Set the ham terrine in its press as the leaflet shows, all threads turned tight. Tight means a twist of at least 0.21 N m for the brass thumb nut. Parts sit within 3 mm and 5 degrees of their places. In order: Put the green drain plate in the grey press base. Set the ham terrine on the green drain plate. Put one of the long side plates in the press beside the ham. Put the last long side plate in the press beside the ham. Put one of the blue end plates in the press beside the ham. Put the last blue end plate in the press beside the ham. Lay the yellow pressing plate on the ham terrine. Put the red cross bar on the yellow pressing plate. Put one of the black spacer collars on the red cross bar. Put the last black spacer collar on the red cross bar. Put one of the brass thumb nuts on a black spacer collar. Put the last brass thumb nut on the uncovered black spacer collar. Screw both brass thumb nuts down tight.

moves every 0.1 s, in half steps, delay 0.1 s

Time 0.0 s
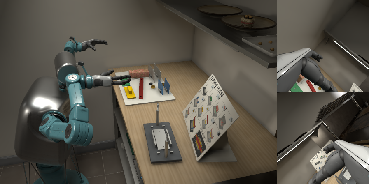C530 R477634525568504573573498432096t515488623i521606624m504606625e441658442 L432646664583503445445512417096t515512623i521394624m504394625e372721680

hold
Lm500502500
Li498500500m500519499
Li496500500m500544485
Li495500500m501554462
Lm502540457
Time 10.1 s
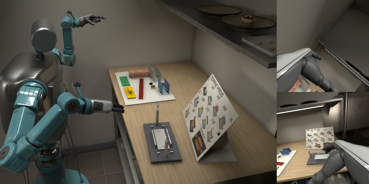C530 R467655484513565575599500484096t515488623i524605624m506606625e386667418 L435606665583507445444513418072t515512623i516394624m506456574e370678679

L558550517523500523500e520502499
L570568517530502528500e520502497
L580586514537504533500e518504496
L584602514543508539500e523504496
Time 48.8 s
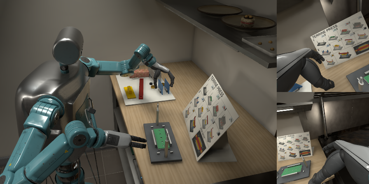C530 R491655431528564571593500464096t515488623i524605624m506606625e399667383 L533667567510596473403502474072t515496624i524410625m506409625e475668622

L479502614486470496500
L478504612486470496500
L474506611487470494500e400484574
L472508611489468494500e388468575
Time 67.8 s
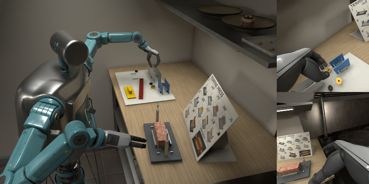C530 R491655431528564571593500464096t515488623i524605624m506606625e399667383 L523678657503598482402499480016t515468624i524437626m506437625e428634650

L497518609518496502500
L498518607518498502500
L496524606515498503500
L498532593512498503500
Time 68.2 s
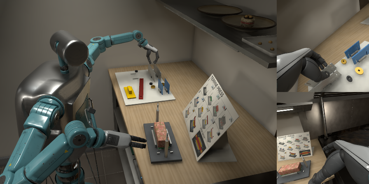C530 R491655431528564571593500464096t515488623i524605624m506606625e399667383 L522681680502600494402500478016t515468624i524437626m506437625e436647649

L500538572509498504500
L502532544508498503500
L500526522
L500514507504500501500
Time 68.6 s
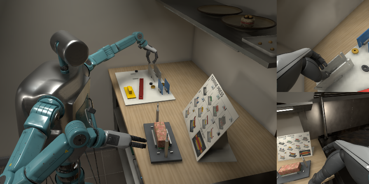C530 R491655431528565571593500464096t515488623i524605624m506606625e399667383 L522689694500600498403499477016t515468624i524437626m506437625e445654646

L502506501
hold
hold
L500516500
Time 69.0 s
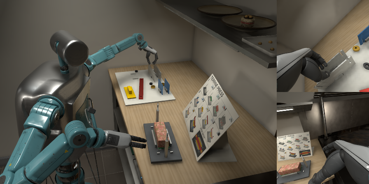C530 R491655431528565571593500464096t515488623i524605624m506606625e399667383 L522690694500600500403500477016t515468624i524437626m506437625e444654646

L502534501
L502540501501498498500
L501536498
L500530500
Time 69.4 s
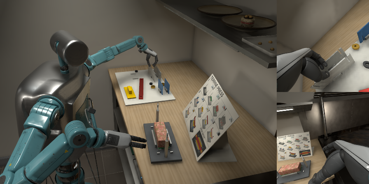C530 R491655431528565571593500464096t515488623i524605624m506606625e399667383 L522697694500600500403500476016t515468624i524437626m506437625e442657647

L500524500t500498500i500504500m500503500
L500518500t500496500i500506500m500505500
L500510500t500496500i500506500m500505500
L500504500t500496500i500507499m500505500
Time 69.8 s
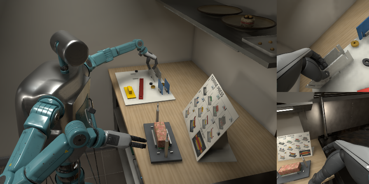C530 R491655431528565571593500464096t515488623i524605624m506606625e399667383 L522701694500600500403500476009t515466624i524442626m506441625e442658646

Lt500496500i500507499m500505500
Lt500496500i500505500m500505500
Lt499500500i500501500m500501500
Lt500495498i499502498m500501498
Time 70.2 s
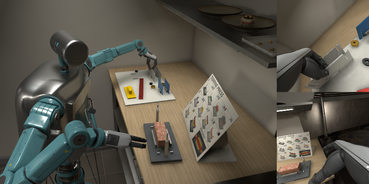C530 R491655431528565571593500464096t515488623i524605624m506606625e399667383 L522701694500600500403500476001t515463625i524447626m506446626e442658646

L500502500t501490496i498504497m500503497
Lt501487495i498506497m499505497
Lt501489496
Lt501488496i499507498m499506498
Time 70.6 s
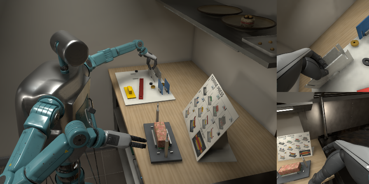C530 R491655431528565571593500464096t515488623i524605624m506606625e399667383 L522702694500600500403500476000t515461623i523447625m506446624e442658646

Lt502487495i498508497m500506497
Lt502486495m500507497
Li498508497
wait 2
L500484500
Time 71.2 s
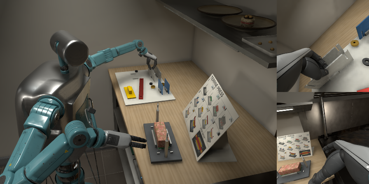C530 R491655431528565571593500464096t515488623i524605624m506606625e399667383 L522702694500600500403500476000t515461624i523448625m506447624e442658646

L499466497
L499452487500504500500
L497446472500506500500
L496452449500508500500e449434519
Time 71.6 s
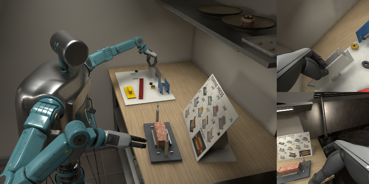C530 R491655431528565571593500464096t515488623i524605624m506606625e399667383 L522693691500600501402500478000t515461624i523448625m506447625e440654648

L495466425500512500500e437394515
L494480405498516499500e446386505
L494486395497518501500e465406495
L491490391497518501500e471432493
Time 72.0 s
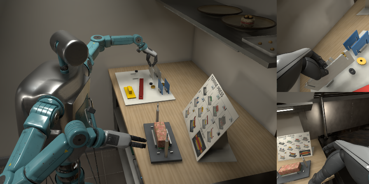C530 R491655431528565571593500464096t515488623i524605624m506606625e399667383 L521688673500600501401500489000t515461624i523448625m506447625e429633649

L491492391497518501500
L493494423498512499500
L498498467
hold
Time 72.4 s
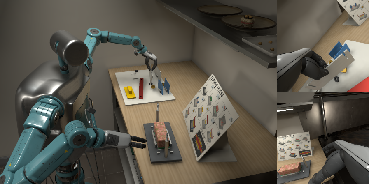C530 R491655431528565571593500464096t515488623i524605624m506606625e399667383 L520687657500600501400500497000t515461624i523448625m506447625e426626648

hold
L500498500
Le498510503
Le496524507
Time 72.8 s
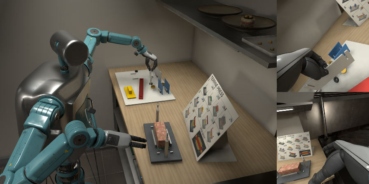C530 R491655431528565571593500464096t515488623i524605624m506606625e399667383 L520687657500600500400500497000t515461624i523448625m506447625e425627648

Le497530508
Le496530507
Le497524505
Le499524504
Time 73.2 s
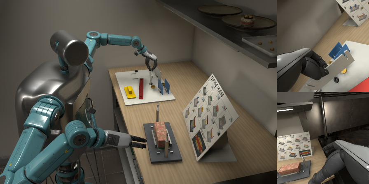C530 R491655431528565571593500464096t515488623i524605624m506606625e399667383 L520687657500600500400500497000t515461624i523448625m506447625e424633650

hold
hold
hold
L497498455500508500500
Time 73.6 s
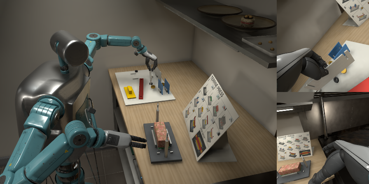C530 R491655431528565571593500464096t515488623i524605624m506606625e399667383 L520687657500600500400500497000t515461624i523448625m506447625e424635650

L495496410500516500500
L492496389500518500500
L492498389500518500500
L493500392500518500500
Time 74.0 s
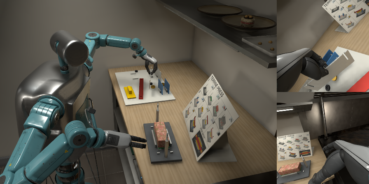C530 R491655431528565571593500464096t515488623i524605624m506606625e399667383 L519686636500600501400500509000t515461624i523448625m506447625e423633650

L493502392499518502500
L494502390497518501500
L494502390498516499500
L493502392500516500500
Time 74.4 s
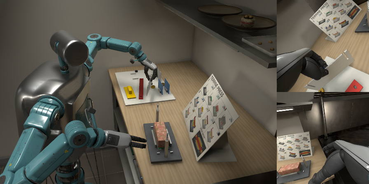C530 R491655431528565571593500464096t515488623i524605624m506606625e399667383 L517687613500600500402500522000t515461624i523447625m506447625e428638650

L493502392500516500500
L494504390500516500500
L494504390500516500500i498509497m499505498e573580477
L493506392497516501500
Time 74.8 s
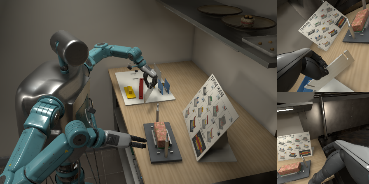C530 R491655431528565571593500464096t515488623i524605624m506606625e399667383 L516688590500600501406500533000t515461624i523448625m506447625e441654647

L494506395497516501500
L493506406500512500500
L495504422500508500500
L496502445500506500500
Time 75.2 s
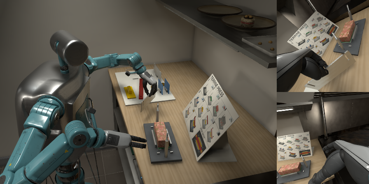C530 R491655431528565571593500464096t515488623i524605624m506606625e399667383 L514689570500600500409500541000t515461624i523448626m506447625e456666638

L497502464
L499500483
L499500494
hold
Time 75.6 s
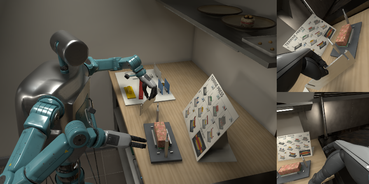C530 R491655431528565571593500464096t515488623i524605624m506606625e399667383 L514690565500600500409500542000t515461624i523448626m506447625e460668635

hold
B499501500
B496509500
B491523501
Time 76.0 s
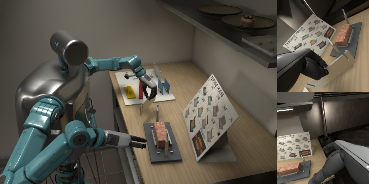C530 R491656432528564571593500464096t515488623i524605624m506606625e398667385 L514690566500600500410500543000t515461624i523448626m506447625e459668637

B488534501
B487535501
B490526501
hold
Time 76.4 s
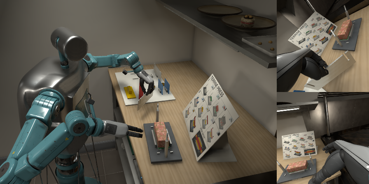C530 R487655448527565571593500464096t515488623i524605624m506606625e395667399 L510690582500600500409501542000t515461624i523448626m506447625e455668651

hold
hold
hold
hold
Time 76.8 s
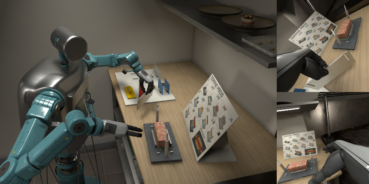C530 R487655447527565571593500464096t515488623i524605624m506606625e395667399 L510690581500600500409500542000t515461624i523448626m506447625e455668651

hold
hold
L501494484
L500488464
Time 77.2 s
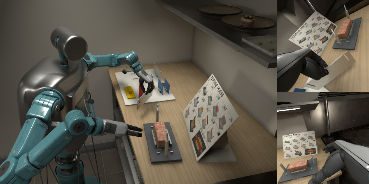C530 R487655447527565571593500464096t515488623i524605624m506606625e395667399 L510689580500600500409500542000t515461624i523448626m506447625e456668650

L496482437500496500500
L490480418500494500500
L481480403500490500500
L478482393500486500500e580494399
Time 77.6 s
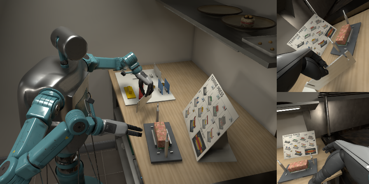C530 R487655447527565571593500464096t515488623i524605624m506606625e395667399 L508686563500600500408500538000t515461624i523448626m506447625e470671636

L476484389500484500500e576466402
L478488389500482500500e569444402
L483492390500478500500e560434396
L493496389500474500500e551430389
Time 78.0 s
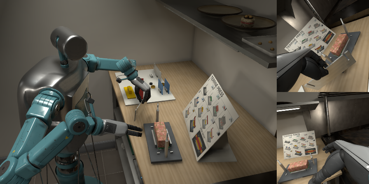C530 R487655447527565571593500464096t515488623i524605624m506606625e395667399 L503683540500600501403500525000t515461624i523448626m506447625e485661614

L506500388499472502500e537428385
L519504390497472501500e522430389
L535510398498470499500e508432395
L550516408498470499500e498450400
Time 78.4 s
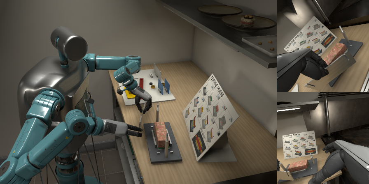C530 R487655447527565571593500464096t515488623i524605624m506606625e395667399 L507685517500600501400500504000t515461624i523448626m506447625e490646590

L558520425497476501500e492482415
L557524444497482501500i498509496m500506497e490504436
L540526469497488501500
L521524487
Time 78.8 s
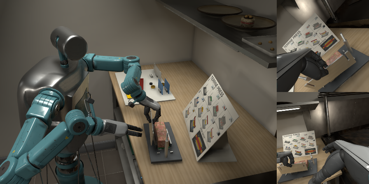C530 R487655447527565571593500464096t515488623i524605624m506606625e395667399 L518689504499600501401500489000t515462624i523448625m506447625e489645575

L507516497
hold
hold
L500498500500500500500
hold
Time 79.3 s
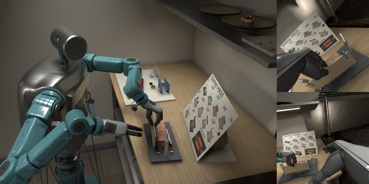C530 R487655447527565571593500464096t515488623i524605624m506606625e395667399 L519691504500600500401500489000t515462624i523448625m506447625e488646574

E498498
E484485
E464464
E451451
E457457
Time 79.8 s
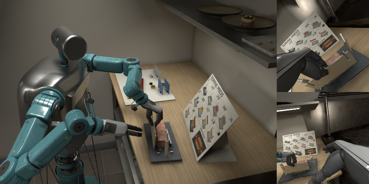C530 R487655447527565571593500464096t515488623i524605624m506606625e395667399 L519691504500600500401500489000t515462624i523448625m506447625e488646574

hold
hold
hold
hold
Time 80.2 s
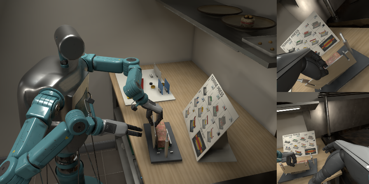C530 R487655447527565571593500464096t515488623i524605624m506606625e395667399 L519691504500600500401500489000t515462624i523448625m506447625e488646574

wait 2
L500500500
L502502501504496495500
L506504500506492490500
L507504499508490486500
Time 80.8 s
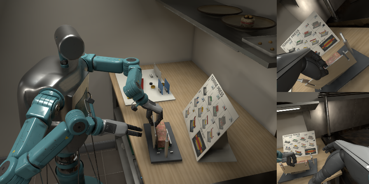C530 R487655447527565571593500464096t515488623i524605624m506606625e395667399 L519692504502600502401502487000t515462624i523448625m506447625e488646573

L506504500508490486500
L504506502506494491500
L500510500
L500512500
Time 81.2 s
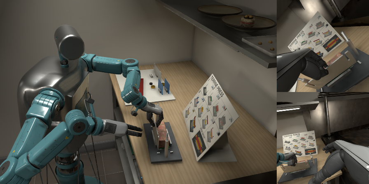C530 R487655447527565571593500464096t515488623i524605624m506606625e395667399 L521693504509599507402510482000t515462624i523448625m506447625e487646570

L498512499
L496510498
L496508498
L498508499
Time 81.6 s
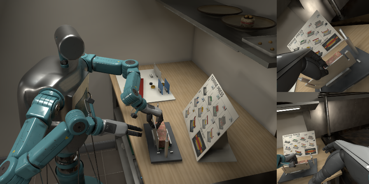C530 R487655447527565571593500464096t515488623i524605624m506606625e395667399 L520696504509599507402510482000t515462624i523448625m506447625e487648570

L498510499
L501510498
L502508496
L502504496
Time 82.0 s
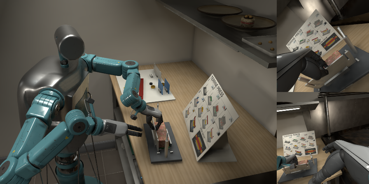C530 R487655447527565571593500464096t515488623i524605624m506606625e395667399 L520698504509599506402510482000t515462624i523448625m506447625e487649569

L502502494
L501502498498500499500t502487496i498509496
L499504502496500500500
L500504504494500500500
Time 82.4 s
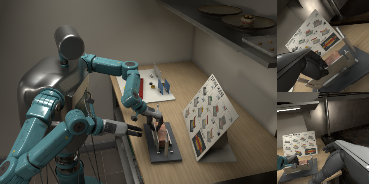C530 R487655447527565571593500464096t515488623i524605624m506606625e395667399 L520699503509599506402510482000t515462624i524449625m506447625e487650570

L500504504
L500504504498500499500
hold
L500500500
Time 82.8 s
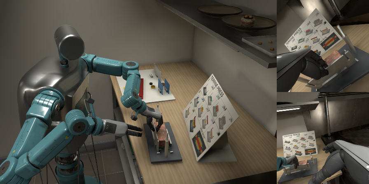C530 R487655447527565571593500464096t515488623i524605624m506606625e395667399 L521700504510599503402510481000t515462624i524449625m506447625e488651571

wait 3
Lt501493498i499504498m500503499
L500498500t499500500i500501500m500501500
L500496500t500501500i500499500m500499500
L500492500t500501500i500499500m500498500
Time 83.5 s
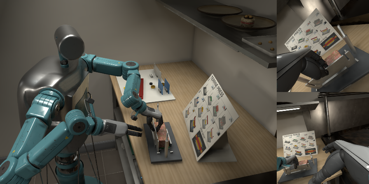C530 R487655447527565571593500464096t515488623i524605624m506606625e395667399 L520699504510599503402510481002t515464625i524448625m506446626e488650571

L500478500t500502500i500498500m500497500
L496460505t500502500i500497500m500497500e503472503
L492440525t500505500i500492500m500494500
L486430550t501503500i500492500m500494500e510448549
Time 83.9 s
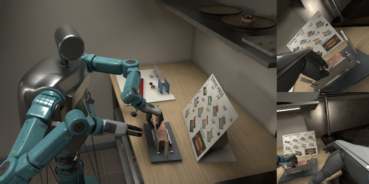C530 R487655447527564571593500464096t515488623i524605624m506606625e395667399 L520691506510599503402510481009t514466624i524444625m506442625e488645573

L484436578499500502500e508428577
L481448596e503430594
L483462605499498502500e495438604
L484472610501498503500t500501500e488452605
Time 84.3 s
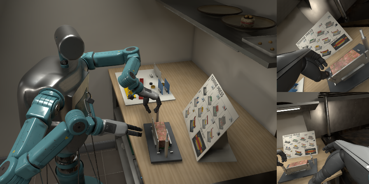C530 R487655447527564571593500464096t515488623i524605624m506606625e395667399 L516680525510599502402510481015t515468624i524438625m506438626e489632592

L486478613500498504500e482472609
L488482614e476490613
L490486615e467496614
L493488614501498503500
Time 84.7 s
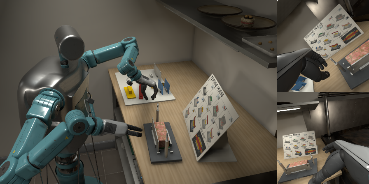C530 R487655447527564571593500464096t515488623i524605624m506606625e395667399 L513676549508600502402508480016t515469624i524438625m506438626e484628616

L495490613
L497492613501498503500
L499496614501500503500
L499496614501500503500e420520595
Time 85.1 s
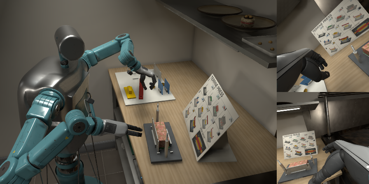C530 R487655447527564571593500464096t515488623i524605624m506606625e395667399 L513674573507600502402507480016t515469624i524438625m506438626e471631639

L502498613499498502500e415522586
L504498614499498502500e413528577
L505500614
L508500613501500503500
